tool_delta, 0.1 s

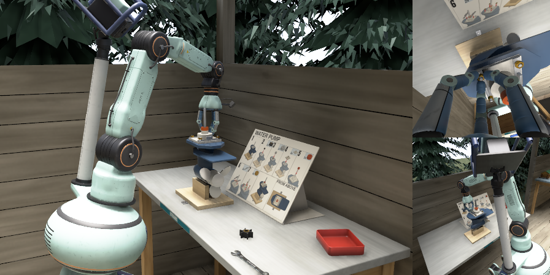R 12 317 1712, -4 99 -12, -40 -13 -91, 12, tips 0 -14 147, 12 7 147, -13 7 148. Base. Camera 1313, 0 20 98, 100 0 0

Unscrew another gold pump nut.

R501500501500500500488t500510495i487493492m514493492 B500500500
